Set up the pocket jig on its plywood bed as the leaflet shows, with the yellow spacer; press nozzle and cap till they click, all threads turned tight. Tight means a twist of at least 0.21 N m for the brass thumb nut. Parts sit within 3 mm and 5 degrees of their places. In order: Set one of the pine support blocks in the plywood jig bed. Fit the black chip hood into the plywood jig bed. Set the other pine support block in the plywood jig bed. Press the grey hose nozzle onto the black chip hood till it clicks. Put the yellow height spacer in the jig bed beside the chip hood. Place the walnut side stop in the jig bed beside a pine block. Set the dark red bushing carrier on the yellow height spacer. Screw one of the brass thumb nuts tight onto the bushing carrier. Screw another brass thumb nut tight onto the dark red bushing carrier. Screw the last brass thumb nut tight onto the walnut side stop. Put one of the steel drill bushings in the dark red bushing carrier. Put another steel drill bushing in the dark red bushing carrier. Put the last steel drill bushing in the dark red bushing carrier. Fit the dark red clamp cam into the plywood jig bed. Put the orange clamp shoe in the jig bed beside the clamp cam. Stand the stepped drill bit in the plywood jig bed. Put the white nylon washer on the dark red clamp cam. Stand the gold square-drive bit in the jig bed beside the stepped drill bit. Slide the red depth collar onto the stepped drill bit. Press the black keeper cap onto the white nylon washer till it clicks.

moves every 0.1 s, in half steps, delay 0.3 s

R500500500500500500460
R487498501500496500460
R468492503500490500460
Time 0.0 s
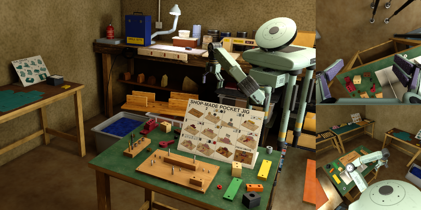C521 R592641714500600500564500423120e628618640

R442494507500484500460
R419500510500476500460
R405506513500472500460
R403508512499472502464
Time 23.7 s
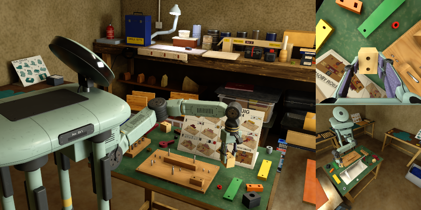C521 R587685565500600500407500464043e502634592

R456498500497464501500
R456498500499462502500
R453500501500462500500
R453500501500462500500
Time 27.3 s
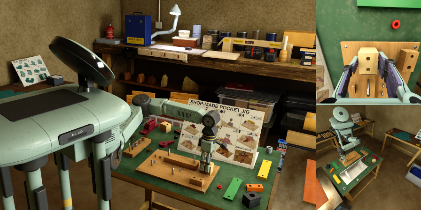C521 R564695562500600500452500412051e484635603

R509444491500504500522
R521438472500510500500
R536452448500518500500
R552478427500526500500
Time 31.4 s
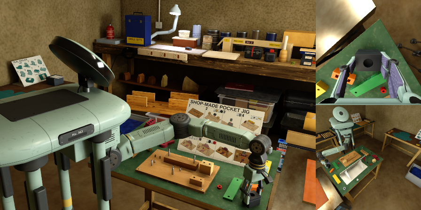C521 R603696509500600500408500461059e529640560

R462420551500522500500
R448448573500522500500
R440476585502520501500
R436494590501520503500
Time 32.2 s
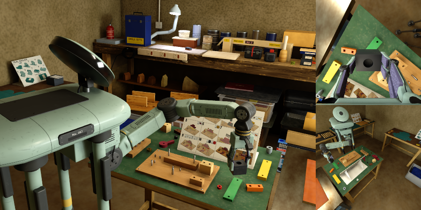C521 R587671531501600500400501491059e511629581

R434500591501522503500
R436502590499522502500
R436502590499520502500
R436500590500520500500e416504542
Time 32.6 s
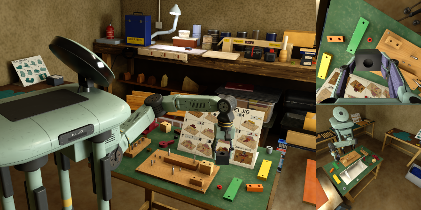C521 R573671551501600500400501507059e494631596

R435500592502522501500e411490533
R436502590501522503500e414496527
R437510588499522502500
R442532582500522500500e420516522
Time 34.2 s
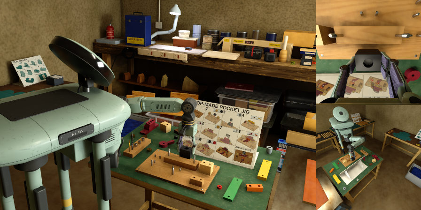C521 R542691592500600500412500548059e454641612

R495508498
R496504498
R498504499
R499504497
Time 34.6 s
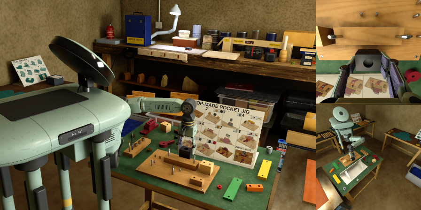C521 R541692591500600500412500548059e454642612

R499504497
hold
R499502497
hold
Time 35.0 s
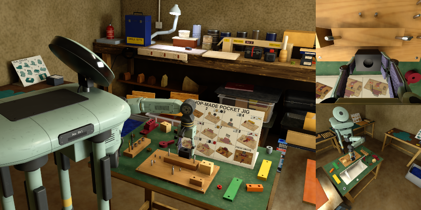C521 R541693591500600500412500548059e453642612

R499504497
R500506500499500502500
R500506500
hold
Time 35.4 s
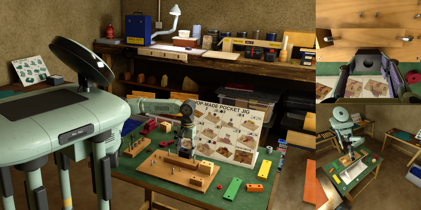C521 R541693591501600500412500548059e453642612

hold
hold
R498506499
R498512499
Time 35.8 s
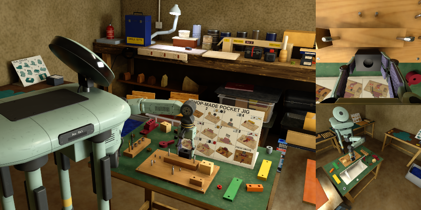C521 R541694591500600500412500548059e454643612

hold
hold
hold
R500502500500500500510
R500502500500500500508
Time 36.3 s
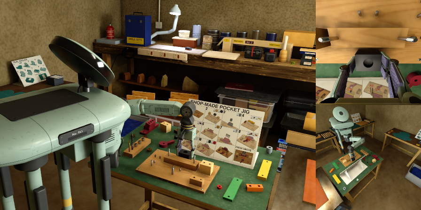C521 R541696591500600500412500548059e453643613

R500500500
hold
R500486500
R500462500
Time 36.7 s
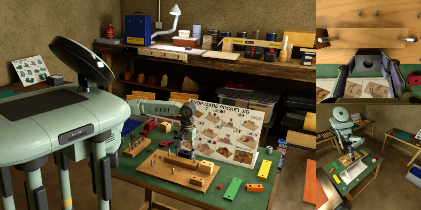C521 R541696591500600500412500548068e453644613

R495444511500496500490
R485438528500486500500
R476450555500474500500
R463474578500466500500
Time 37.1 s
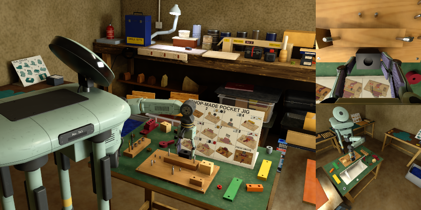C521 R540689592500600500412500547064e453640612

R457494592500464500500
R456500594500464500500
R457500592500464500500
R455500592500464500500
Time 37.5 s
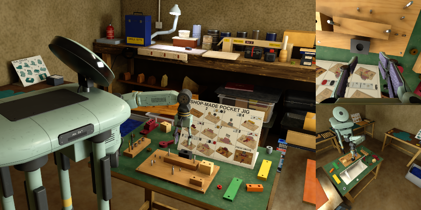C521 R533682607500600500403500525057e444637611

R455502596502462501500
R457502597502462501500
R462500597502462501500
R470500598500462500500
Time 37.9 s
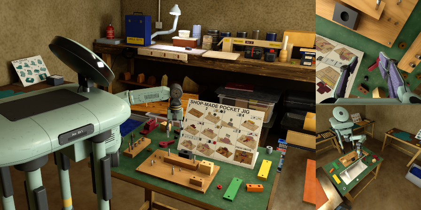C521 R523682627500600500400500498057e436638611

R479500602500462500500
R490500601502464501500
R499500600502464501500
R507500602502464501500
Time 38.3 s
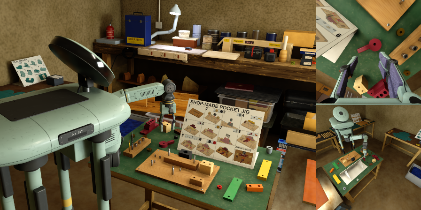C521 R517682646500600499404500473057e437638611

R512502597503466499500
R514502587504470500500
R514502576504472502500
R512514556504478502500
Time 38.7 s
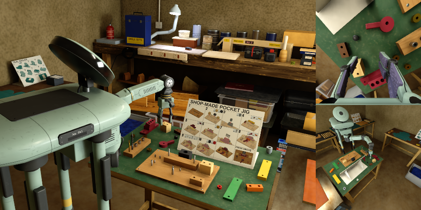C521 R517682671500600498416499445057e451639612

R509528535503486499500
R505524519503492499500
hold
R504500500
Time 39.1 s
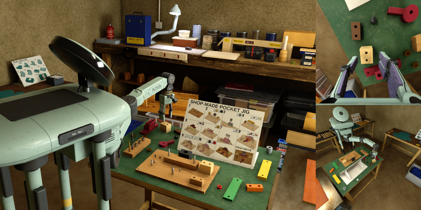C521 R518685683500600499426499432057e469641610

hold
hold
R499514497
R496530494
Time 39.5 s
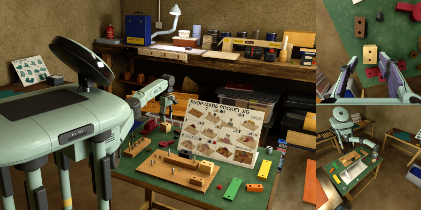C521 R519687684500600500428500431057e470642610

R493542495
R497544497
R500538500
R500528500
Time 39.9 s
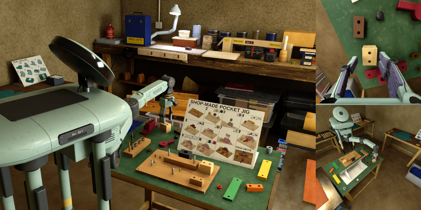C521 R518691683500600500427500431057e465644611

R500516500
R500506500502500501500
hold
R499500502500500500460
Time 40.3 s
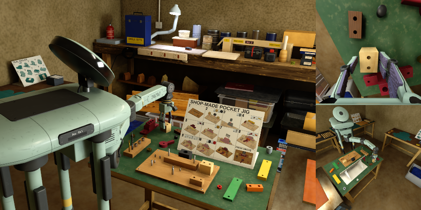C521 R518699683500600500427500431057e463647612

R499500502500500500460
R500500500500500500460
R500498500500500500460
R500500500500500500460
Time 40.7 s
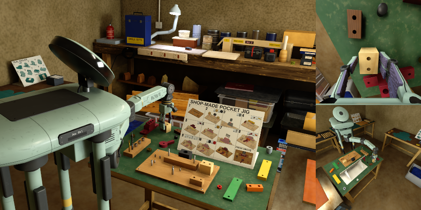C521 R518699683500600500427500431056e463647612

R501500498500500500490
R500500500500500500490
R500500500500500500490
R500498500
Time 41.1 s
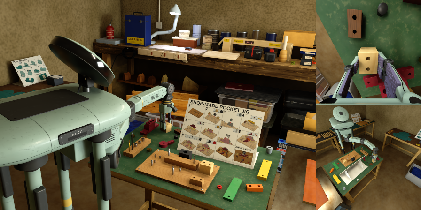C521 R518699683500600501427500431044e462647612

R497484492
R497466481500498500500
R492464453500494500500
R488472423498490499500
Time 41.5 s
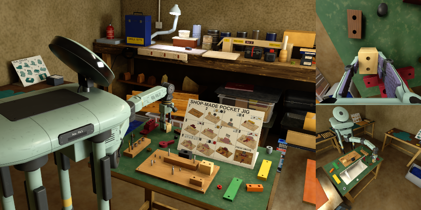C521 R518698682500600501427500431043e462647612

R483482405498490499500
R482488398497490501500
R483490394496490500500
R483490394496490498500
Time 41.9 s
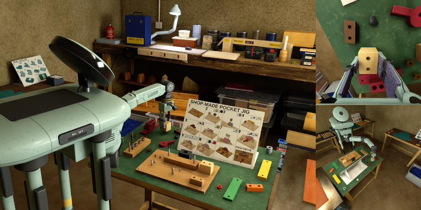C521 R516692671500600502431501428043e445642612

R484490399498490499500
R484490399497488501500
R484490399496490500500
R484490399496490500500
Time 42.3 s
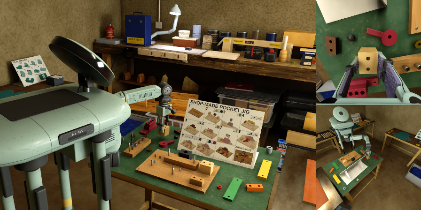C521 R512689646500600502437502422043e429639610

R485490400497490501500
R484490397497488501500
R484488399498490499500
R484490399498490499500
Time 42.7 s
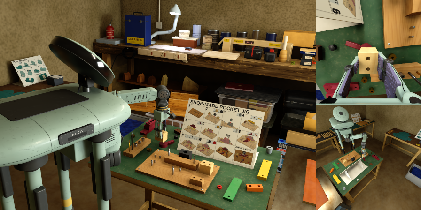C521 R509687627500600501443501418043e420636606

R487498411497490501500
R489506425497492501500
R495516452
R502522475498498499500
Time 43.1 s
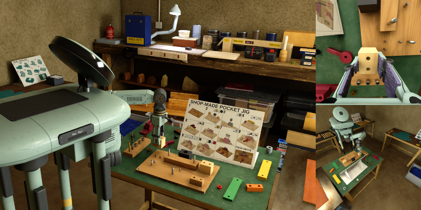C521 R505685605500600501449501414043e415632603

R505518489
hold
hold
hold
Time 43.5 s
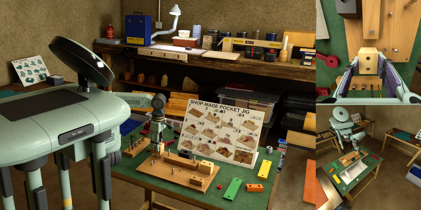C521 R505689596500600500452500412043e415632603

R499502497
R499506493
R499506493
R500504496
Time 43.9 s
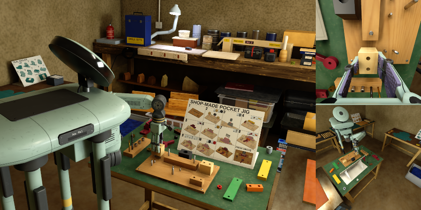C521 R505690595500600500452500412043e415633603

R499502497502498501500
R501502498
hold
R500502500
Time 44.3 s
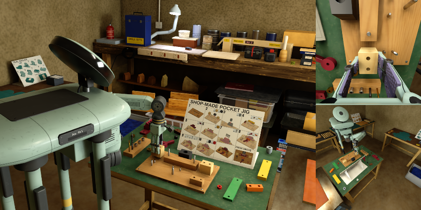C521 R504691594500600501453501412043e415633603

R500504500
R500506500
R500510500
R500512500
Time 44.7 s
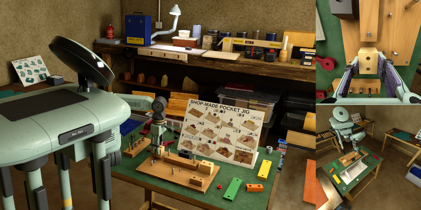C521 R505691594500600501453501412043e415633603

R500516500
R500516500
hold
hold
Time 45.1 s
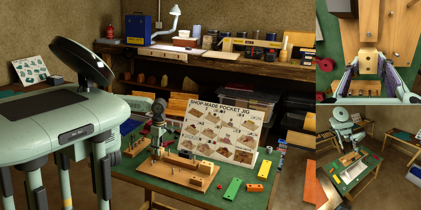C521 R505694594499600501453501412043e415634604

R500500500
hold
R500500500500500500510
R500500500500500500508
hold
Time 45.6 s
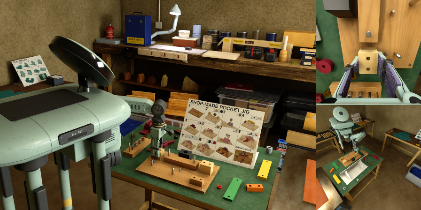C521 R505695594500600501453501412043e415634604

hold
R500496500
R500476500
R502454496500502500492
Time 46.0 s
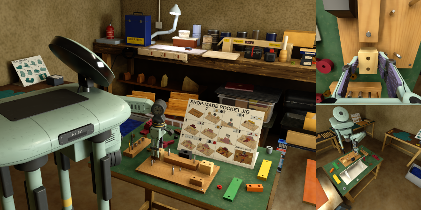C521 R505695594500600501453501412051e415634604

R502436481500508500500
R504426462500516500500
R507430440499524502500
R511442420497528501500
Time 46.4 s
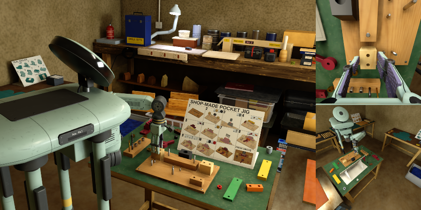C521 R505684592500600501449501414043e415630603

R512448409497530501500
R513450407500530500500
R512450409500530500500
R512452409497528501500e564486509
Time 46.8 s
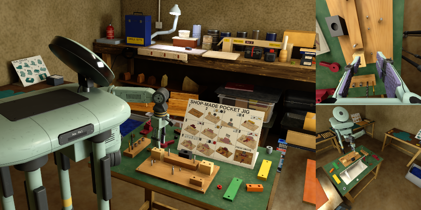C521 R507673577500600501435500424043e421624602

R512452409497528501500e577496514
R512452409497528501500e577482504
R512452409497528501500e576470492
R513452407498530499500e594482496
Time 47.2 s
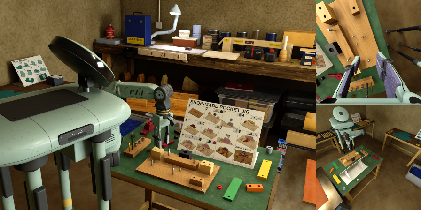C521 R510660555500600501418500442043e435619603

R513450407498530499500e599482489
R510454413497528501500e598482482
R509470430500522500500e585494485
R507488450500516500500e560498487
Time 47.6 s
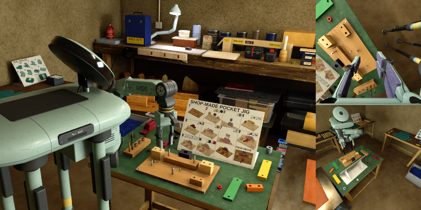C521 R512650535500600500408500461043e453614601

R505498474
hold
hold
R499500502
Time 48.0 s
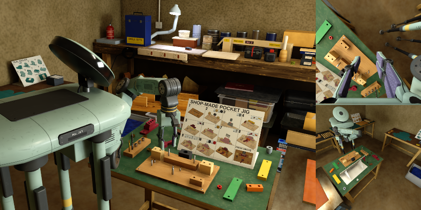C521 R513647526500600501405500470043e466612598

hold
B500502501
B499505502
B498509503
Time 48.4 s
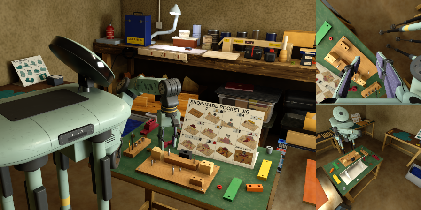C521 R513647526500600500405500470043e466612598

B498512505
B498516507
B497519508
B497522509
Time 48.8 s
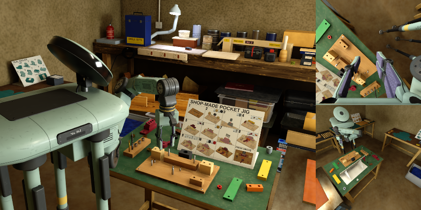C521 R509647530500600500405500469043e462612601

B496525511
B496528512
B495531513
B495533514
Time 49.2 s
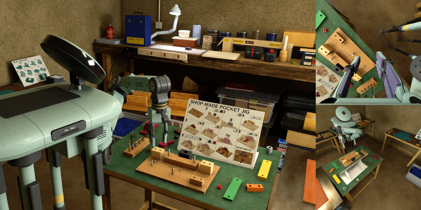C521 R501647537500600500406500467043e451612607

B494535515
B494538516
B494539516
B494541517
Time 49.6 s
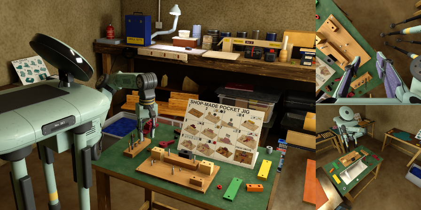C521 R487647549500600500407500463043e434612617

B493543518
B493544519
B493544518
B493545519
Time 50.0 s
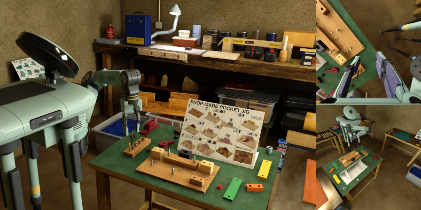C521 R465647565500600500410500457043e412612628

B493545519
B493544519
B493544518
B493544519
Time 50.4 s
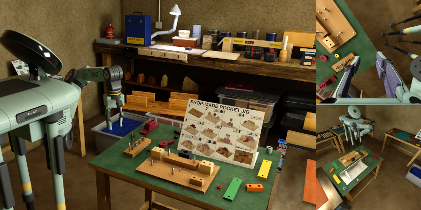C521 R447647577500600500412500453043e387612639

B493542518
B493541517
B493541517
B494539516
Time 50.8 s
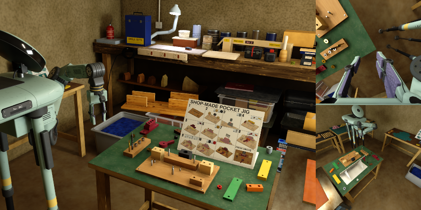C521 R425647589500600500415500448043e362612648

B494537516
B495533514
B495531513
B496529512
